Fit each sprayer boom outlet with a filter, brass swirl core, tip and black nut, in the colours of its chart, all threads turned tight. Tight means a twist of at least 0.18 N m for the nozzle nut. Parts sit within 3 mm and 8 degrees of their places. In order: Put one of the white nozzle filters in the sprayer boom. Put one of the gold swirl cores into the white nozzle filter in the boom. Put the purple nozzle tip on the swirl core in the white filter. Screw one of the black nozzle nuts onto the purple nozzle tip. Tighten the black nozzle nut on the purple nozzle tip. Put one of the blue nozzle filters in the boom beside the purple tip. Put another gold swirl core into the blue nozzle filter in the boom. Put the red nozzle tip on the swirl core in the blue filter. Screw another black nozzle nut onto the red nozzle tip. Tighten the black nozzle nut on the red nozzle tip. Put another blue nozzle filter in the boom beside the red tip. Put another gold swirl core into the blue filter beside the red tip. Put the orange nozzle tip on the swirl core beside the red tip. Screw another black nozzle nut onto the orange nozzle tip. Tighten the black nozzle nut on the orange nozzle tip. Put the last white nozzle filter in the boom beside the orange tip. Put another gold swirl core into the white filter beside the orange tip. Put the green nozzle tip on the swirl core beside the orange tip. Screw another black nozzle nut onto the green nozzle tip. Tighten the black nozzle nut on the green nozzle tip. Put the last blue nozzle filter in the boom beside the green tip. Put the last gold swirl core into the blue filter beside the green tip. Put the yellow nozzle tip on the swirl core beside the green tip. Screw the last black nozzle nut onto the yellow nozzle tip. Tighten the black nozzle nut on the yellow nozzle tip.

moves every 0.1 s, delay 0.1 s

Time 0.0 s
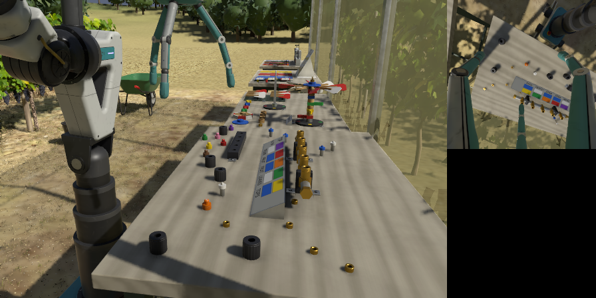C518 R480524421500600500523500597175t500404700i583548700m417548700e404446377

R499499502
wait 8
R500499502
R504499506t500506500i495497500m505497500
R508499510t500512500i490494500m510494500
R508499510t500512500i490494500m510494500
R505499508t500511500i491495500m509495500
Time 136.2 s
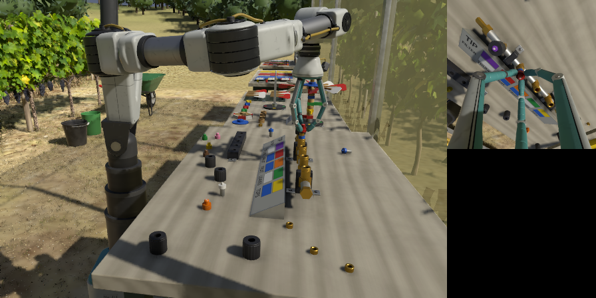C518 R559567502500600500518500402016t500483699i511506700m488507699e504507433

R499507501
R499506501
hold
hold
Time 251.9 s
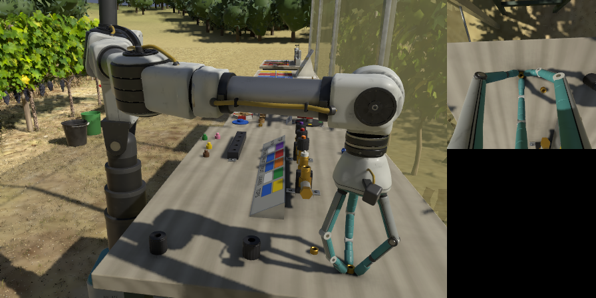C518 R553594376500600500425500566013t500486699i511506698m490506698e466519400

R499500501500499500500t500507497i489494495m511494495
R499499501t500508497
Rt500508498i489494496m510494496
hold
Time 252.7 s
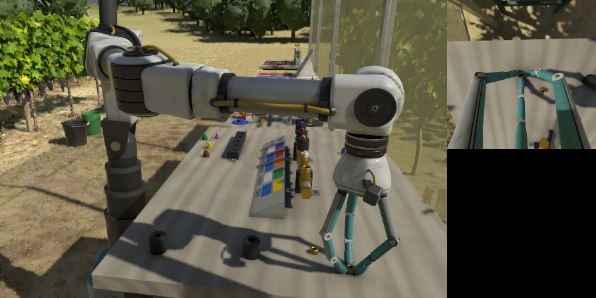C518 R553594376500600500424500565010t500487698i509506698m491505698e466519400

R498469532500490500500m504498498
R499471548500485500500m504498499
R499473558500482500500i495497498
R498474563500480500500
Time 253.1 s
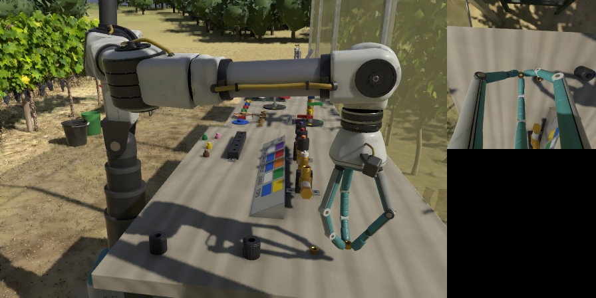C518 R553585384501600500419501558010t500486698i510505698m491505698e464516399

R497475565500479500500
R497477566500479501500
R498478566501479501500
R498478566501480501500e513495506
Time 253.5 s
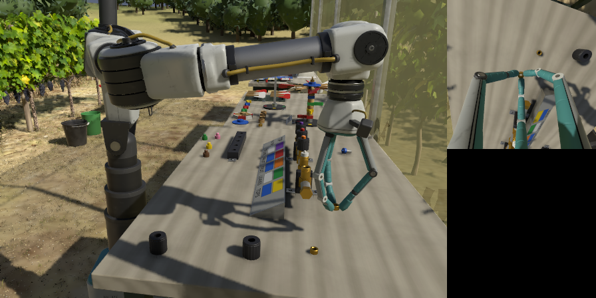C518 R553577404501600499408501538011t500486698i510506698m491505698e463515399

R498478566501480500500
R498479566500480500500
R497481567500479500500i495496498m505497498
R498482566500479500500
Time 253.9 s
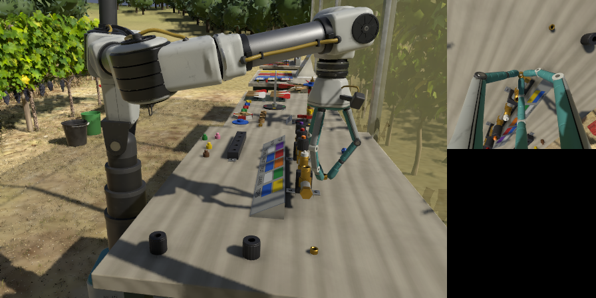C518 R553571423501600500402501519011t500486698i510506698m491505698e468514401

R498482567500479500500
R498484566500479501500
R498487564501479501500
R498494554501480501500
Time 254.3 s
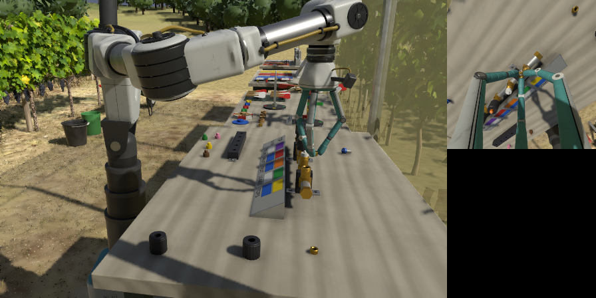C518 R552565447501600499400501492010t500486698i510505698m491505698e476513406

R498499542501481500500
R498501526500486500500
hold
R499500505
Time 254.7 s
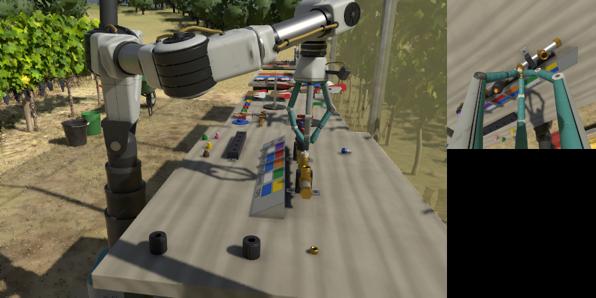C518 R552564462500600500404500471010t500486698i510505698m491505698e483513411

hold
hold
hold
R498500501
R497502501
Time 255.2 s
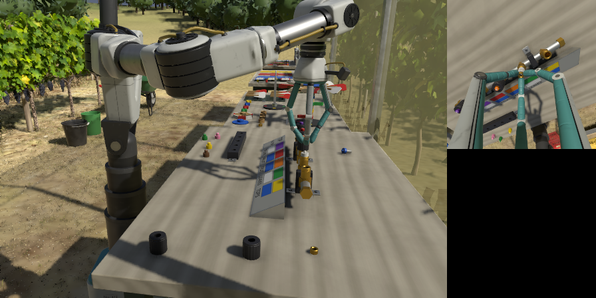C518 R552565463500600500405500468010t500486698i510505698m491505698e483513411

R496504501
R497505501
R498505501
R498506501
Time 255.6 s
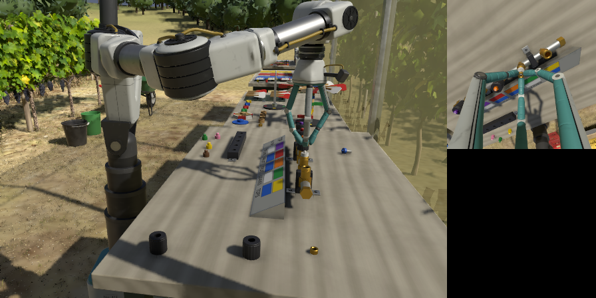C518 R551566463500600500405500469010t500486698i510505698m491505698e483514411

R498506501
R499506501
R499506501
R499506501
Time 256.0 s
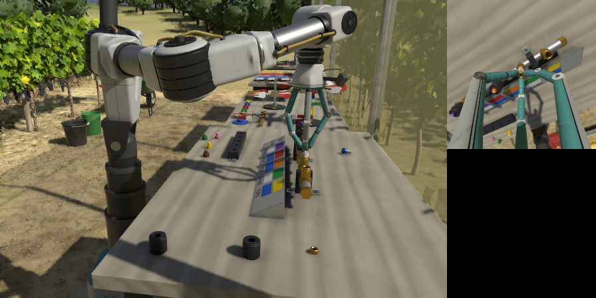C518 R551568463500600500405500469010t500486698i510505698m491505698e482515410

R499507501
R499505501
R499503501
hold
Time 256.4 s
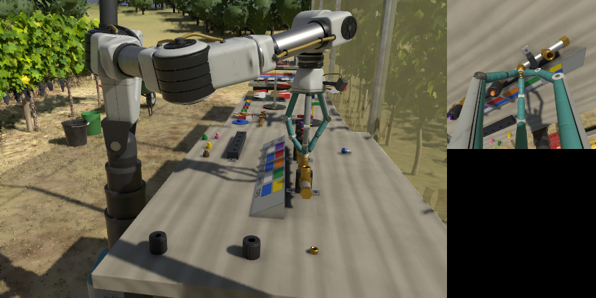C518 R551571463500600500405500469010t500486698i510505698m491505698e482516410

hold
R499500501500499500500t500502500i497498499m503499499
Rt500501500i499500500m501500500
Rt500499500i501500500m499500500
R499499501500499500500t500498500i501501500m498501500
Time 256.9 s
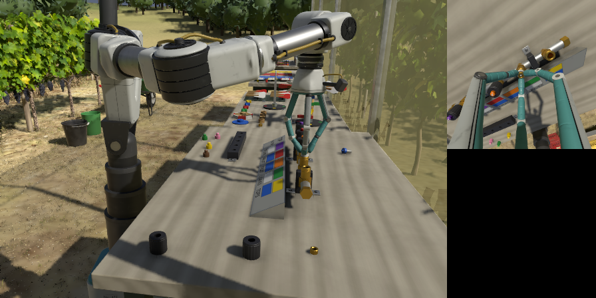C518 R551571463500600500405500468011t500486698i510506698m491505698e482516410

R499499501t500497500i502501500m498501500
Rt500497500i503501500m497502500
Rt500492500i509505500m491506500
Rt500491501i510506501m489507501
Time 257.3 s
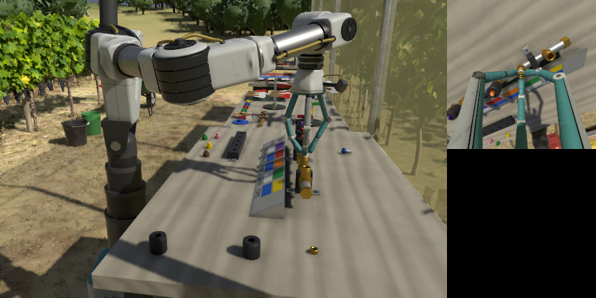C518 R551571463500600500406500467015t500483698i512507699m489506698e482516410

hold
Ri504503501m495503501
R499493501t500499500i502501500
R499484501500501499500t500499500e498492498
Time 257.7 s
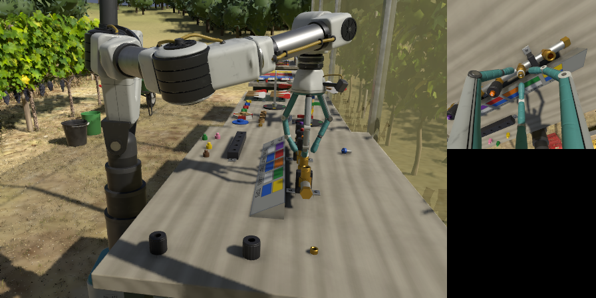C518 R551571463500600500406500467037t500474699i522512699m478513699e482516410

R494477509500498499500
R484476523500493500500
R475482538500487500500
R467490551500483500500
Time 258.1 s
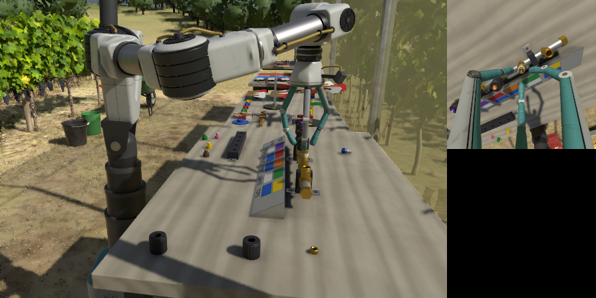C518 R550566465501600500406501465040t500473699i523513699m477513699e483513410

R463497557500481500500
R461502560500479500500
R460505560500479501500
R460507560500479501500
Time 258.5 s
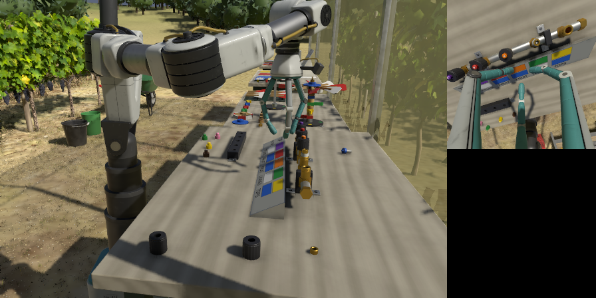C518 R539564482501600500415501447040t500473699i523513699m477513699e487513414

R460508560500479501500
R460509560500479500500
R461510560500478500500e526504529
R461510560500478500500e527496533
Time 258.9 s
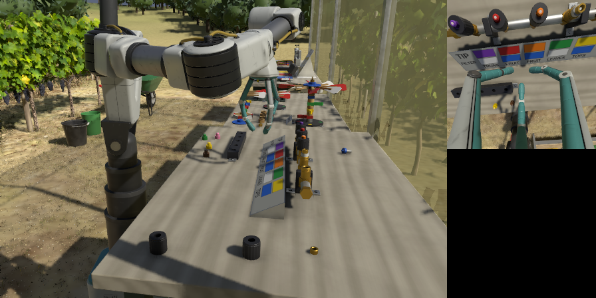C518 R526567502501600500430500428040t500473699i523513699m477513699e495515422

R461510560500479501500e528491537
R460511560500479501500e528494540
R460512560501479501500e528500546
R461513559501479500500
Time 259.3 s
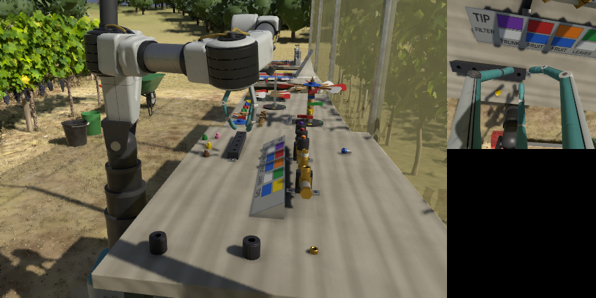C518 R514571521501600499450500414040t500473699i523513699m477513699e505513435

R461513559501479500500
R461514559500479500500
R461514559500479500500
R461516559500478500500
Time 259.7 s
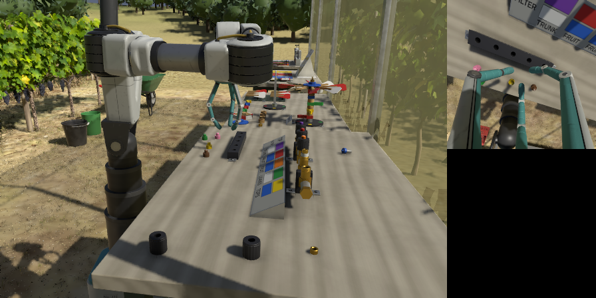C518 R503575538501600500469500405040t500473699i523513699m477513699e515515454

R462517558501478500500
R462518557501479500500
R466519550501479500500
R472519541500479500500
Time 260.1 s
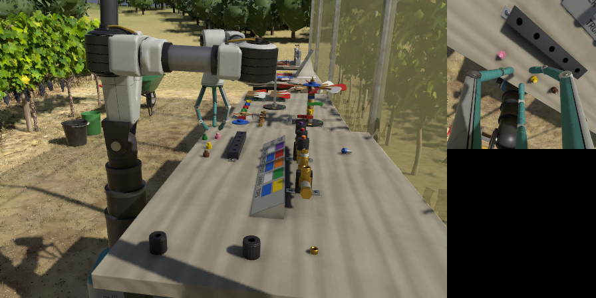C518 R489581559501600500496500400040t500473699i523513699m477513699e520518477

R481515528500482500500
R489509515
hold
hold
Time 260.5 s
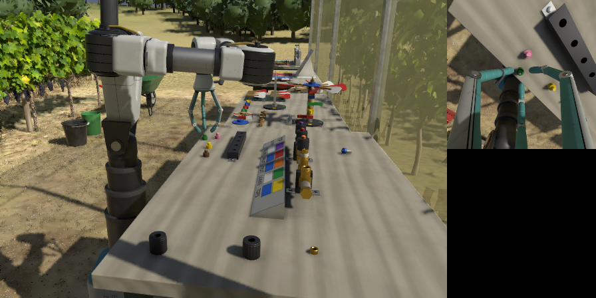C518 R482586570501600499516499401040t500473699i523513699m477513699e520521491

R499500501
hold
R499502501t500502500i498499500m502499500
R499512500t500505500i496498500m504498500
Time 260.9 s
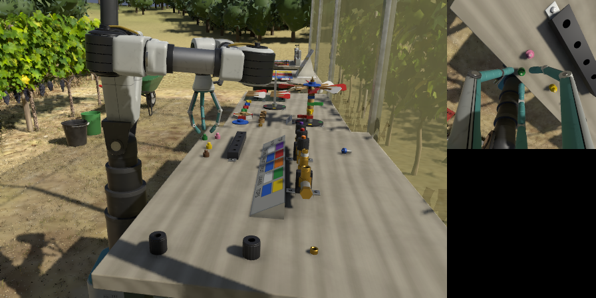C518 R482587570501600500517500402040t500473699i523513699m477513699e520521491

R499523500
R499522500t500505500i496498500m504498500
Rt500505500i496498500m504497500
Ri496498500m504497500
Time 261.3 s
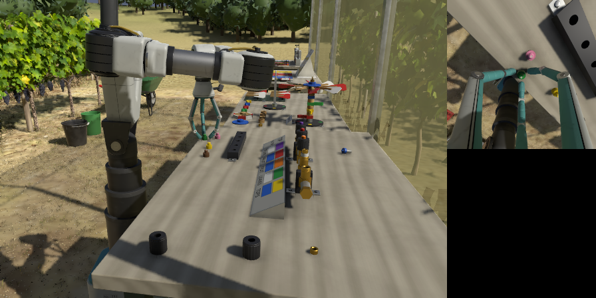C518 R482592570500600500517500402031t500479699i519511699m481511699e520524490

Rt500505500i496498500m504498500
Rt500505500i496498500m504498500
Ri496498500m504498500
Rt500499500i496498500m500499500
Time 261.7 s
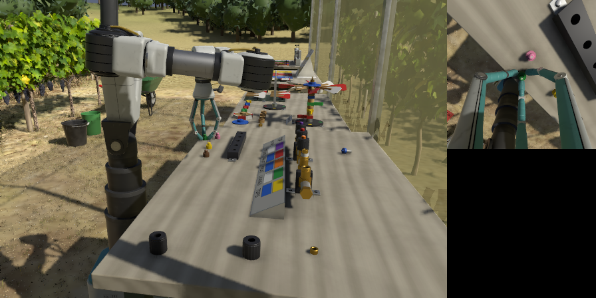C518 R482593570501600500517500402020t500485699i514509699m486509699e519525490

Rt500503499i496497499m504497499
Rt500508497i492495496m509494496
Rt500513496i488493495m515492494
R499494501t500509497i492495496m511494495
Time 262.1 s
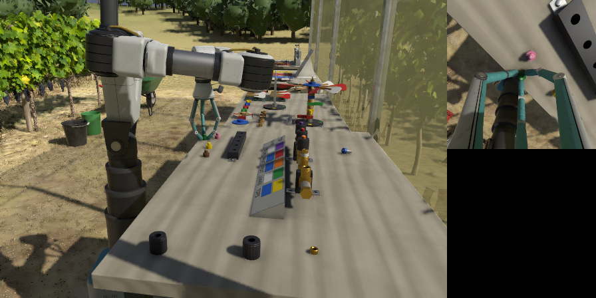C518 R482593570501600500517500402017t500486699i512507699m486507699e519525490

R499484501500499501500t500507498i492495497m510495497
R504476493i493495497m509494497
R514474480500497500500m508494497
R523476464500496500500t500506498
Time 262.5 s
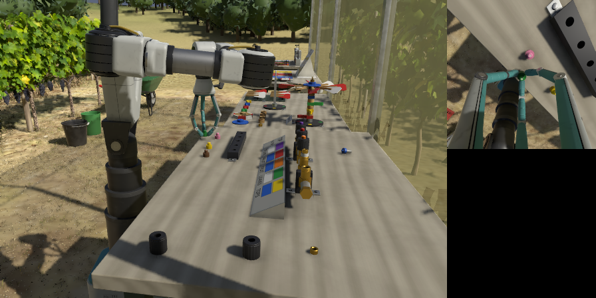C518 R483589569500600500518500402016t500486699i513507699m487508699e520523490

R530478453500495500500
R534480446500495500500
R536481444500494500500
R536482443499494500500
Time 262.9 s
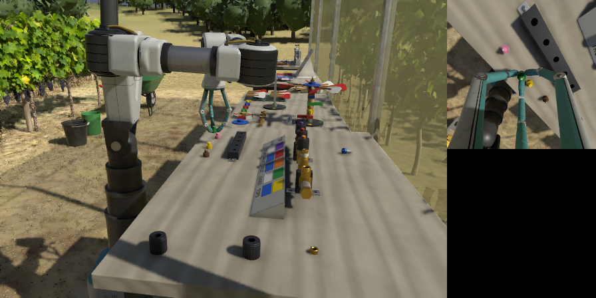C518 R493582554500600501523501403016t500486699i513507699m487508699e519518472

R537483443499494500500
R537483443499494500500i493496498
R537483444499494500500
R537484444499494500500
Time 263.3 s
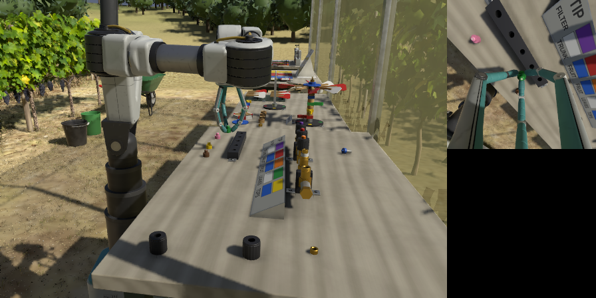C518 R505576535500600501530501405016t500486699i513507699m487508699e513516450

R537484444499494500500
R536485443500494500500
R536485442500494499500e465492452
R537485442500494499500
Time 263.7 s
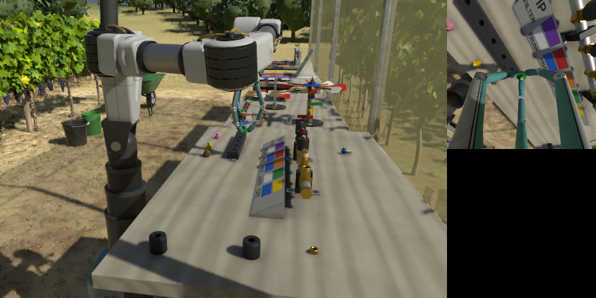C518 R518571516499600501537501407017t500486699i513508699m487508699e503514432

R537485443499494499500
R537486443499494500500
R537487443499494500500
R537487442499494500500
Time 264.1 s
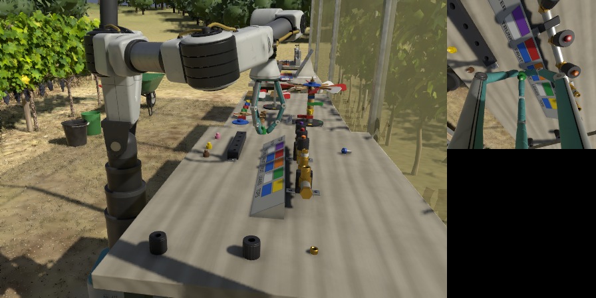C518 R530567497499600501543501410017t500486699i513508699m487508699e493512420

R537488442499494499500
R537489443499494499500
R536491444500494499500
R533494449500494500500
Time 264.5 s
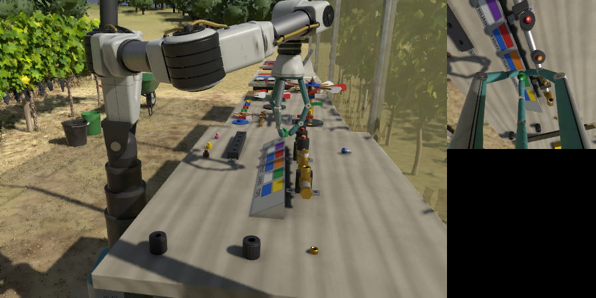C518 R541564480500600500548500412017t500486699i513508699m487508699e486511413

R526499458500494500500
R518502471499495499500
R509502485
hold
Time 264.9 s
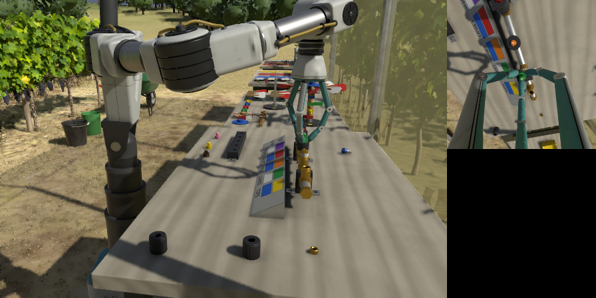C518 R551564464499600501554501416017t500486699i513508699m487508699e483511411

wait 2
R499499501
hold
R499501501
R499503501
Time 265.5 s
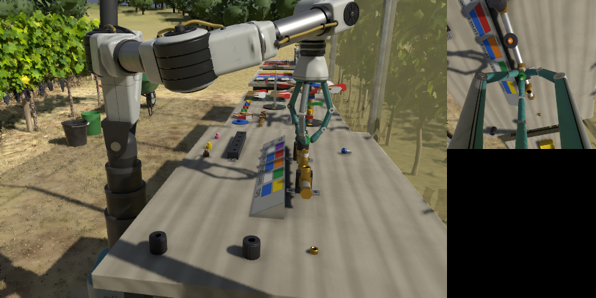C518 R552564463500600500555500416017t500486699i513508699m487508699e483511411

R499505501
R499506501
R499506501
R499506501e497500498
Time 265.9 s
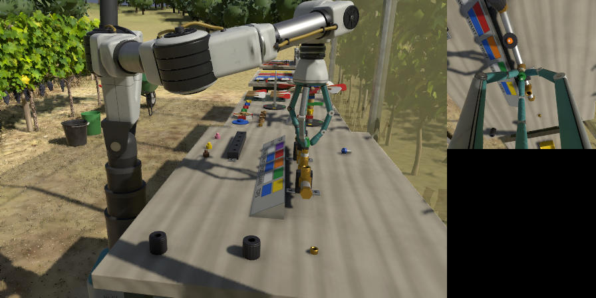C518 R552566463500600500555500416017t500486699i513508699m487508699e483511410

R499506501
R499506502
R499507502
R499507501m508493497
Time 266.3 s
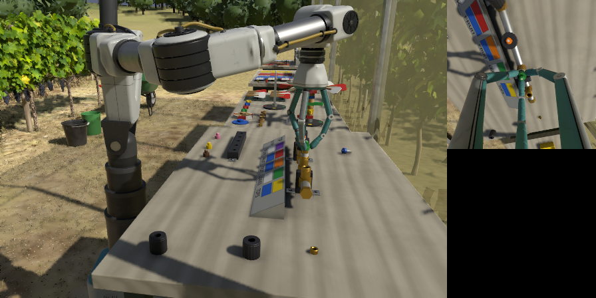C518 R552568463500600500555500416017t500486699i513508699m487508699e482511410

R499506501
hold
R498501501
hold
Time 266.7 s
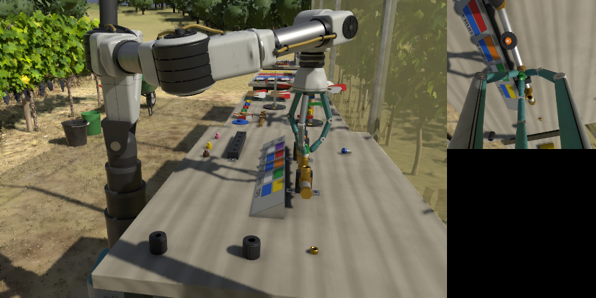C518 R552570463500600500555500416016t500486699i513508699m487507699e482512410

hold
R499500501
hold
Rt500503500i496498499m504497499
R499499501500499500500t500501500i500500501m501500500
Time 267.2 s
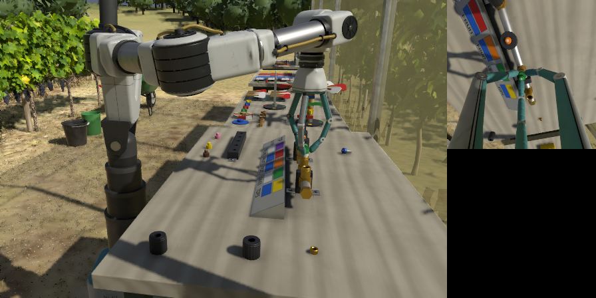C518 R552570463500600500555500416016t500486699i513507699m487507699e482512410

R499499501500498500500t500499500i501500500m499501500
Rt500498500i502501500m498501500
Rt500498500m498501500
Rt500497500i503502500m498501500
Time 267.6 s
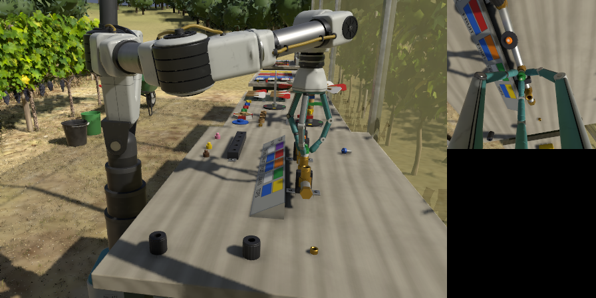C518 R552571463500600500556500417020t500484699i514508699m485508699e482512410

Rt500492500i507504500m493504500
Rt500486500i512507500m489507500
Rt500487500i511506500m489506500
hold
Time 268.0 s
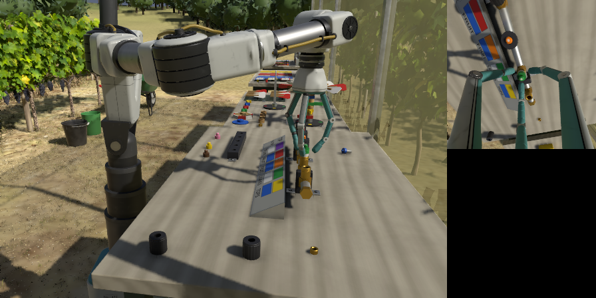C518 R552571463500600500556500417042t500472700i523514699m476513700e482512410

hold
R499489501500501500500
R499477501500502500500m500501500
R499461501
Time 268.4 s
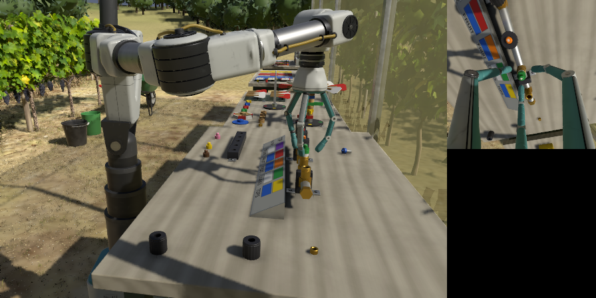C518 R552569463500600500556500417052t500468699i528516699m472516700e482512410

R497451500
R487452492500501500500
R476459481500502500500
R462476469
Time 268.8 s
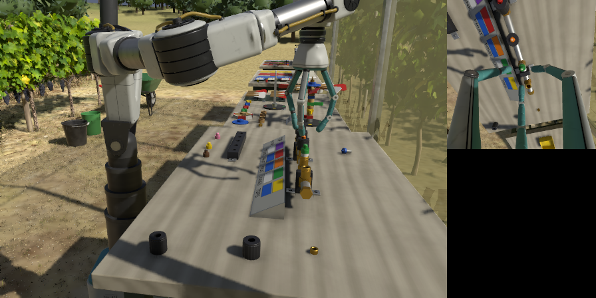C518 R550555462500600500555500416052t500468699i528516699m472516700e483508411

R454490460
R448501456
R447507455500501501500
R447510456
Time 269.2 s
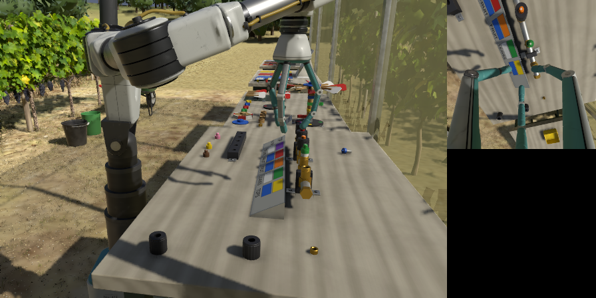C518 R536552449501600500553500415052t500468699i528516699m472516700e469507402

R447512456500502501500
R447514456
R447515456499502500500
R447516456
